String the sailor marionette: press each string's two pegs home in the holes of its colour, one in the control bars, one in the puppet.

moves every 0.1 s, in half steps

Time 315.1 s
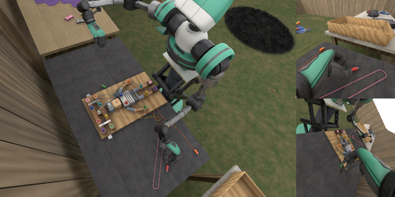C562 R440679436489598484583500444011t522531624i521563626m505550620r491533567l480534560e483643508 L555726265485579440403500524008t522469625i521436625m505455616r491467567l480466560e601707353

L500516500
hold
hold
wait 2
L493508488
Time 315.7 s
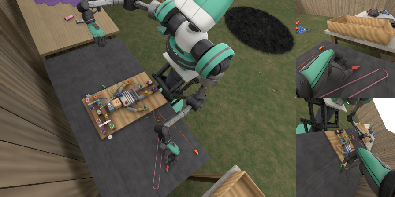C562 R439679437489598484583500444011t522531624i521563626m505550620r491533567l480534560e483643508 L555728265485579440403500524008t522469625i521436625m505455616r491467567l480466560e601707354

L488518475500502500500
L487524472
L494522477
L497518486
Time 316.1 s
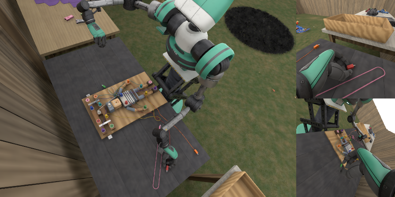C562 R439679436489598484583500444011t522531624i521563626m505550620r491533567l480534560e483643508 L553732259485579440403500525008t522469625i521436625m505455616r491467567l480466560e599706351

L498510492
hold
L500502500
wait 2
Lt500495500i500504500m500499501
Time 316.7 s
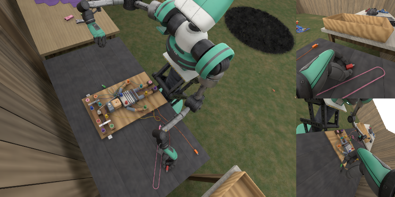C562 R439679437489598483583500444011t522531624i521563626m505550620r491533567l480534560e483643508 L553733259485579440403500525008t522469625i521436625m505456616r491467567l480466560e598706351

hold
Li500504500m500499502
Li500504500m499498502
Lt499497500
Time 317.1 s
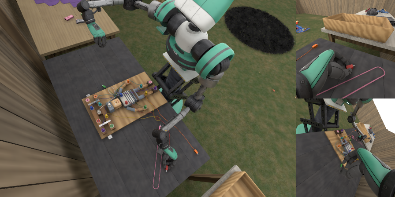C562 R439679437489598483583500444011t522531624i521563626m505550620r491533567l480534560e483643508 L553733259485579440403500525003t522466625i521440626m505456616r491467567l480466560e598706351

Lt499496499i500504500
Lt500495499i500506499m500497502
Lt502494499i499508498
Lt502493498i499507498
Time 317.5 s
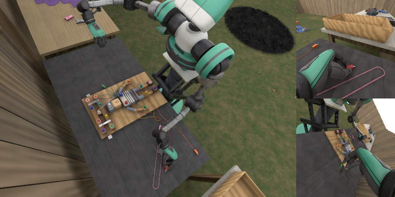C562 R439679437489598483583500444011t522531624i521563626m505550620r491533567l480534560e483643508 L553733259485579440403500525002t521465625i522441627m505456616r491467567l480466560e598706351

Li499505498
hold
hold
hold
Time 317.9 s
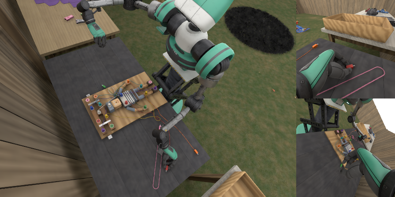C562 R439679437489598483583500444011t522531624i521563626m505550620r491533567l480534560e483643508 L553733259485579440403500525001t522464625i521440627m505455616r491467567l480466560e598706351

L497480501503504499500
L492456504506512499500
L481438507509530497500t499500500i500504499m500501499e520496487
L470436513516548494500t498501500i500505499e530496484
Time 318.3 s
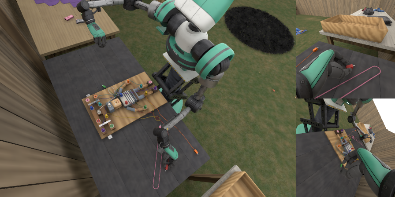C562 R439679436489598484583500444011t522531624i521563626m505550620r491533567l480534560e483643508 L551726260480581444406500533002t522464625i521440627m505454617r491467567l480466560e600705350

L458440520521562490500i500506498e529494478
L450446525523568487500t500498499e521492475
L442458529523570484500t502496499e516488472
L437466530519570482500t502493498i500504498e506484468
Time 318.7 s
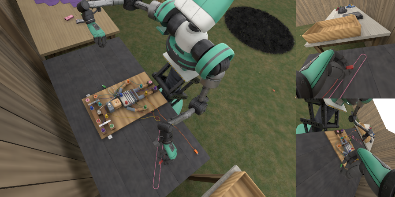C562 R440679437489598484583500444011t522531624i521563626m505550620r491533567l480534560e483643508 L541716266469590468429500571003t521467625i521442626m505455616r491467567l480466560e604704345

L432478534516570479500e502484468
L429484535514570478500
L428492536513572477500
L428494536510572478500
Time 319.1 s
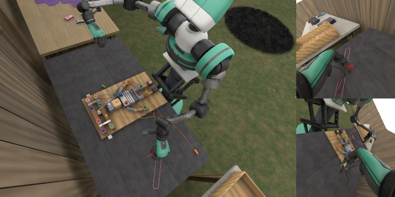C562 R439679437489598484583500444011t522531624i521563626m505550620r491533567l480534560e483643508 L528713274474596492471501596002t522466625i522442625m505455616r491467567l480466560e603700339

L427498538505570477500
L427498538502570475500
L426498540498570474500
L426498540495570475500
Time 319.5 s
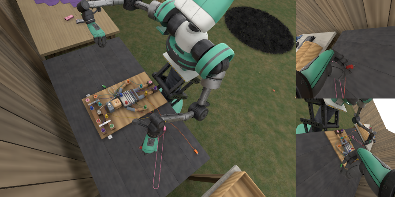C562 R440679437489598484583500444011t522531624i521563626m505550620r491533567l480534560e483643508 L515713281489599501513500599002t522466625i522442625m505455616r491467567l480466560e598696333

L428500541494570477500
L426500543491570477500
L428500544487570480500
L427498545485572483500
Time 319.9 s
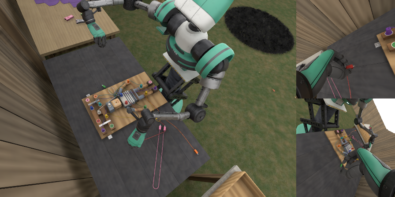C562 R439679437489598484583500444011t522531624i521563626m505550620r491533567l480534560e483643508 L500713291507600494563500578002t522466625i522442625m505455616r491467567l480466560e591692329

L427500545482572483500e472478484
L427500545480570487500
L430500545478570490500
L431500546478570493500
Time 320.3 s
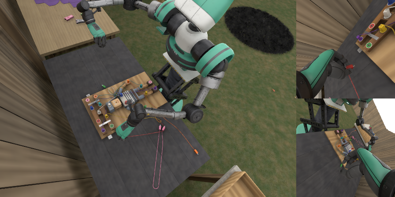C562 R439679437489598484583500444011t522531624i521563626m505550620r491533567l480534560e483643508 L486713299511596475592500540002t522466625i522442625m505455616r491467567l480466560e585688327

L434500545477570495500
L434500545475570498500
L434500545474572502500
L434502545475572505500
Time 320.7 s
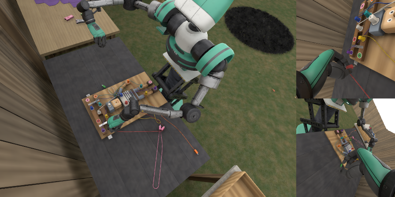C562 R439679437489598484583500444011t522531624i521563626m505550620r491533567l480534560e483643508 L472713308497590457600500492002t522466625i522442625m505455616r491467567l480466560e580685326

L435502544476572508500
L435504544476570511500
L436506542478570515500
L439508539480570516500
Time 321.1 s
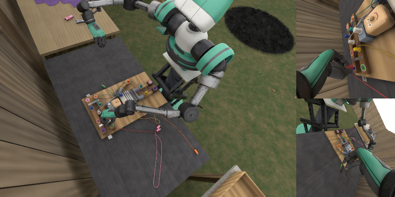C562 R439679437489598484583500444011t522531624i521563626m505550620r491533567l480534560e483643508 L458713316469581450584500447002t522466625i522442625m505455616r491467567l480466560e576682325

L445510533485562516500
L452510529488552514500
L462514525492536512500
L468514520494524508500
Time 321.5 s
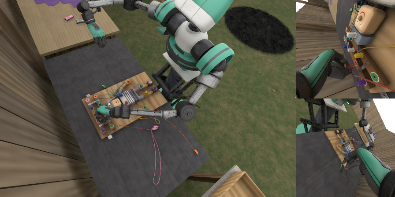C562 R439679436489598484583500444011t522531624i521563626m505550620r491533567l480534560e483643508 L448715323445572458560500420002t522466625i522442625m505455616r491467567l480466560e571680326

L481514514
L492512504
L502510501502502501500
hold
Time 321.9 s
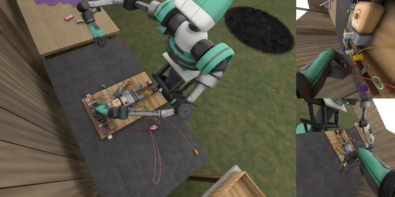C562 R439679437489598484583500444011t522531624i521563626m505550620r491533567l480534560e483643508 L445718324441571460556500417002t522466625i522442625m505455616r491467567l480466560e568680328

L501500498500500500500
hold
hold
hold
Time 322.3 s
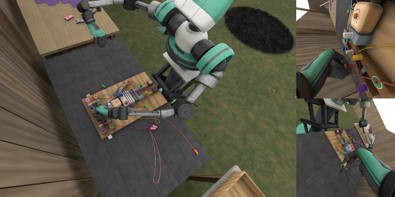C562 R439679437489598484583500444011t522531624i521563626m505550620r491533567l480534560e483643508 L445718324441571460556500417002t522466625i522442625m505455616r491467567l480466560e568680328

hold
hold
hold
hold
